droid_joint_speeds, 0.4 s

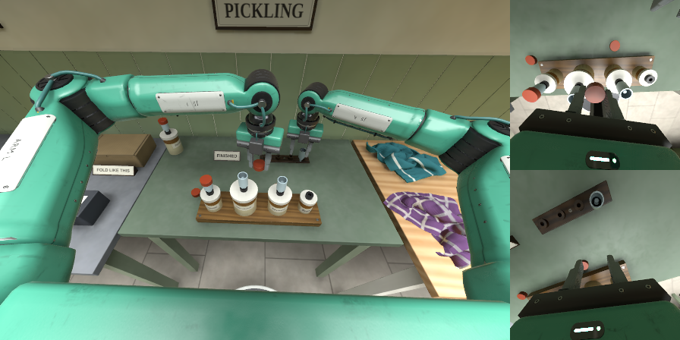R joints 89 34 -89 94 -91 91 -107, 621 -148 152, 0 0 -100, -23 -97 0, 46. L joints 99 20 -88 108 -80 92 -105, 481 2 227, 0 1 -100, -23 -97 0, 36. Torso joints 599. Base. Camera 134 2 588, 67 2 -74, 3 -100 0

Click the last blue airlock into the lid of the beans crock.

[-0.11, -0.14, -0.03, -0.70, -0.08, -0.12, -0.56, 0.58, -0.04, -0.38, -0.02, -0.13, -0.06, -0.06, 0.25, 0.73, 0.001, 0.000, 0.000, 0.000]
